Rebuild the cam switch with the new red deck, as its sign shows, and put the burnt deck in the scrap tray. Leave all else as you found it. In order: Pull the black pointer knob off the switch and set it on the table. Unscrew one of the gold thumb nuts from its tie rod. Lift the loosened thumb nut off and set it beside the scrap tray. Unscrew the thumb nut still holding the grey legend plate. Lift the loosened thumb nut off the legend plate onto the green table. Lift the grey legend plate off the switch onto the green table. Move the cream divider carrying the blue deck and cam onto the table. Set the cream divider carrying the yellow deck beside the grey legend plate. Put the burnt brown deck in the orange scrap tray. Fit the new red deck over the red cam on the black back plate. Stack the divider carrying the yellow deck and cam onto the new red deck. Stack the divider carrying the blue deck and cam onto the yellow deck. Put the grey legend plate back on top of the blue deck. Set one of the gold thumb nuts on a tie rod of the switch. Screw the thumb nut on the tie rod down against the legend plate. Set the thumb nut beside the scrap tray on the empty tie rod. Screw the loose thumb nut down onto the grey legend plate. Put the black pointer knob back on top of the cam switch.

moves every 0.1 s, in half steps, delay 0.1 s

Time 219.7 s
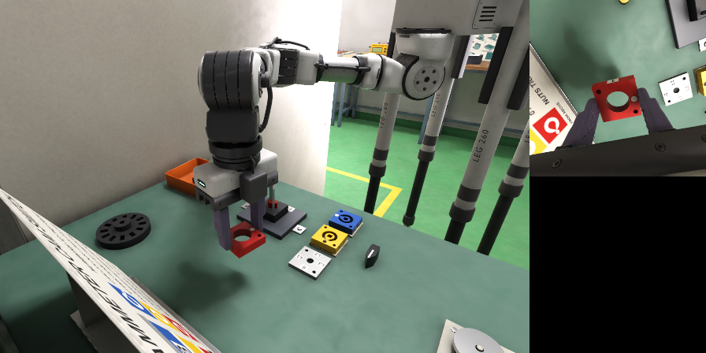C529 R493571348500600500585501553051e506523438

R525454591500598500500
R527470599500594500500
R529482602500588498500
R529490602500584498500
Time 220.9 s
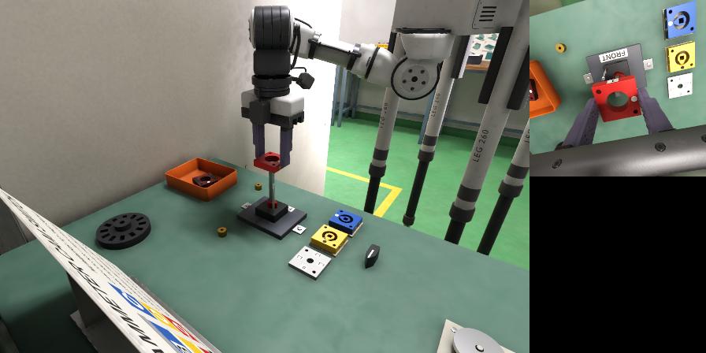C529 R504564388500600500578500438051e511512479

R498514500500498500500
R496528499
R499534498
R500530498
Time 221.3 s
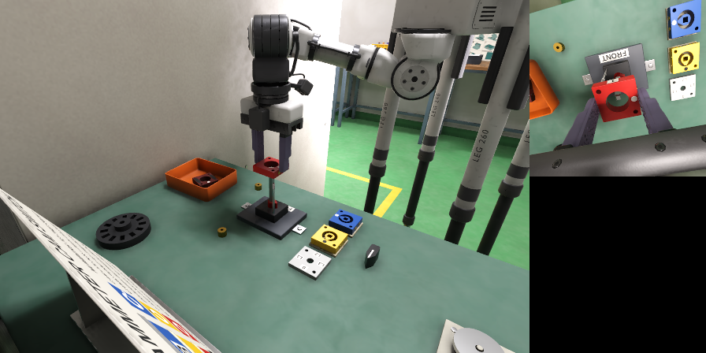C529 R504568388500600500579500439051e511515478

R500522500
R500516500
R498514500
hold
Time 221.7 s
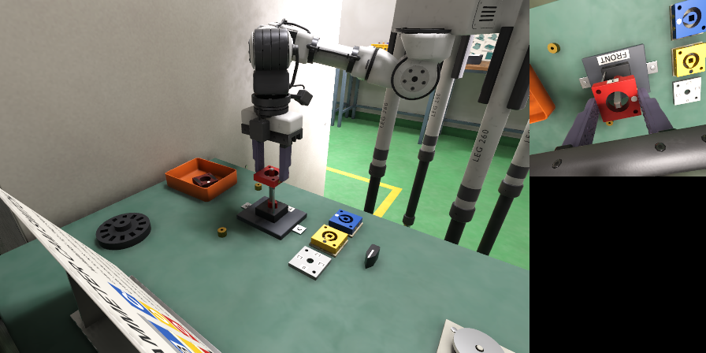C529 R504572388500600501579500439051e510516479

hold
hold
R499518498
R500538498
R500554498e494536501
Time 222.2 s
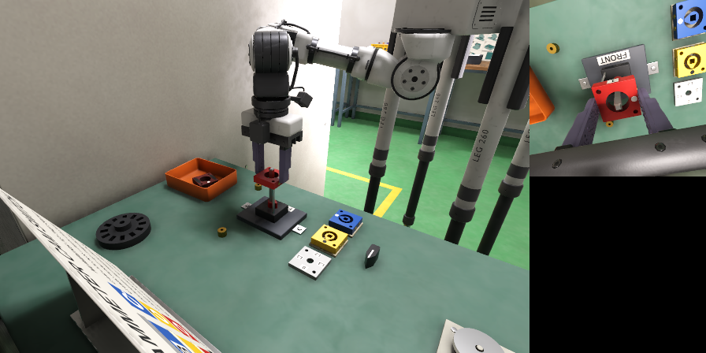C529 R504575388500600500579500439051e510518479

R498558500e494534499
R498550500e496526499
R498536500
R499522498
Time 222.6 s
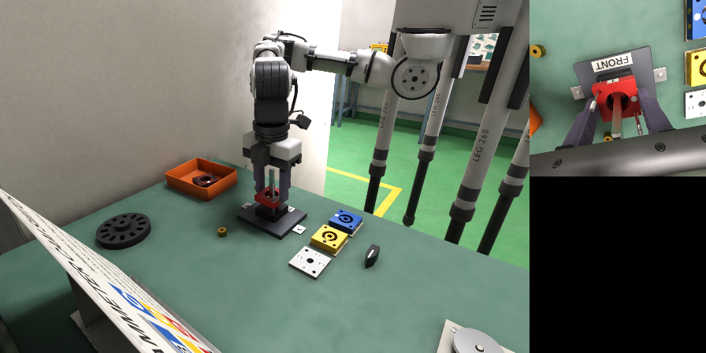C529 R504586388500600500579500439051e509524479

R499514498
hold
R498502500
hold
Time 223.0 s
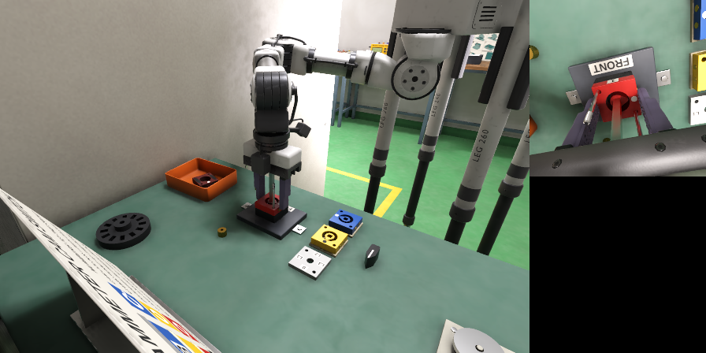C529 R504588388500600500579500439051e509525479

hold
R498502500500500500517
hold
hold
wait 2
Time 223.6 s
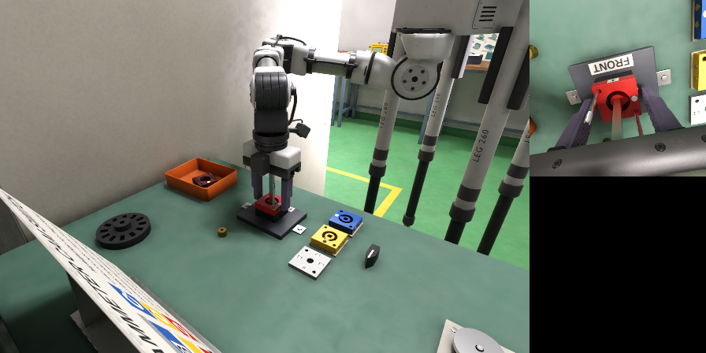C529 R504589388500600500579500438068e509525479

hold
R500488500
R500470500
R500446500
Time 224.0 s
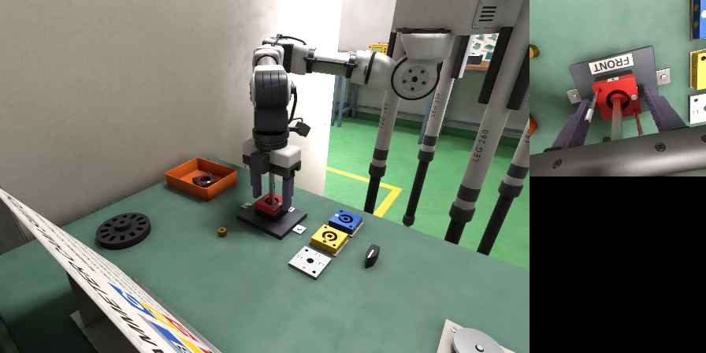C529 R504586388500600500579500439068e509524479

R500424500
R500416500
R500422500
R502438499500484500506
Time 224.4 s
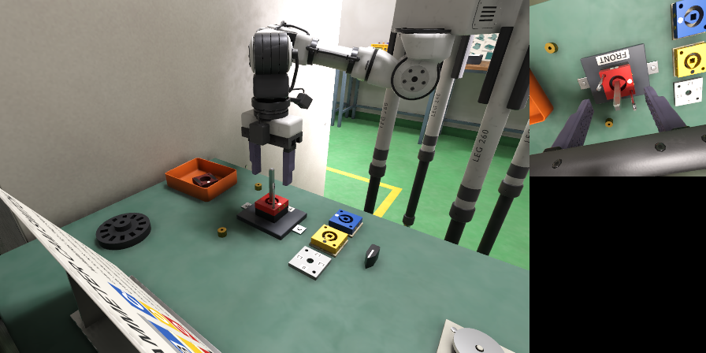C529 R504571388500600500579500439068e510517479

R505458495500458500500
R516474485500430500500
R530488477500408500500
R543496469500394500500
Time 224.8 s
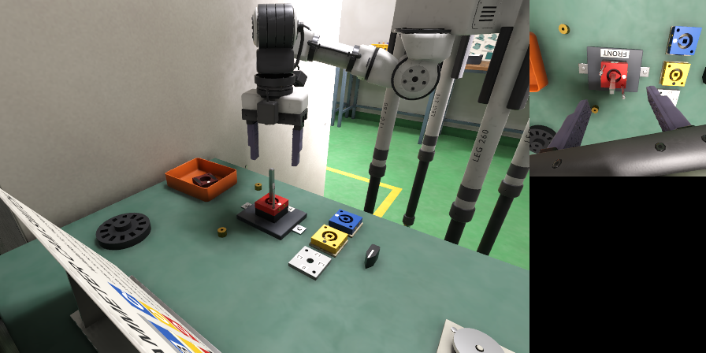C529 R506563386500600500596500472074e510514477

R545500466500390500500e485526461
R546502464500390498500e484530457
R545508466500392498500e487524460
R543514467498392500500e496494466
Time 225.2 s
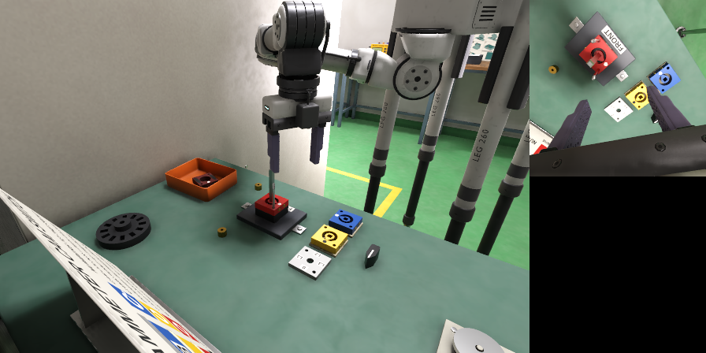C529 R517563378500600500582500558074e507520467

R541520469498390500500e496498466
R538526470500390500500e493516463
R536536472500390500500
R533546475500390500500
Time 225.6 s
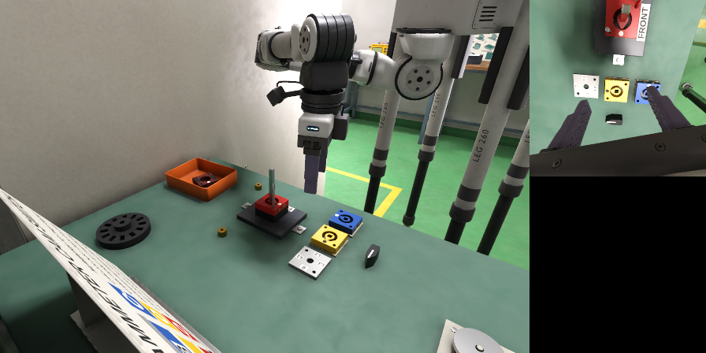C529 R526569372500600500514500599074e505522459

R530558478500390500500
R523572483500394498500
R518582486499400498500
R513576491498418500500
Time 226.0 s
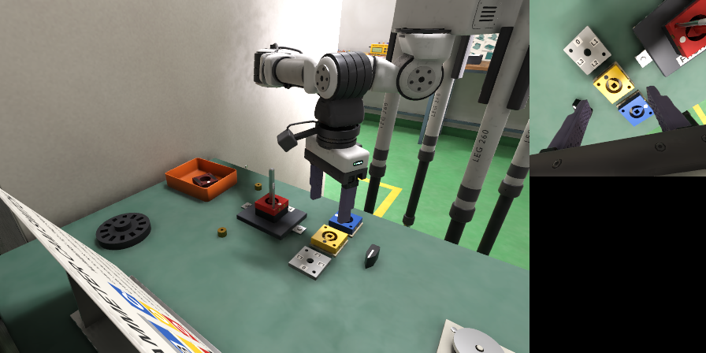C529 R531583368500600500441500580074e504533455

R507556498500444500500
R502534500500470500500
hold
R500502500500498500500
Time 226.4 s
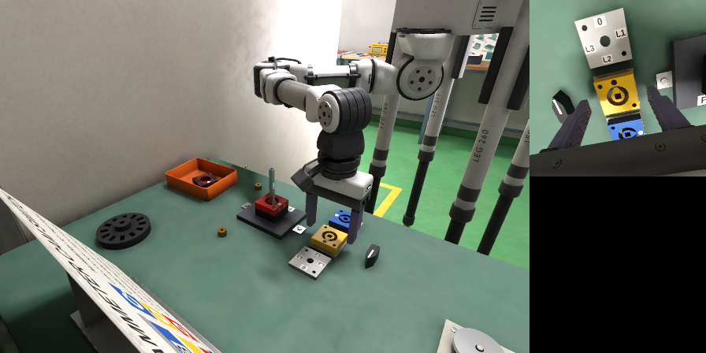C529 R532592368500600500421500561074e504537454

hold
hold
R498514500
R498528500
R500532500
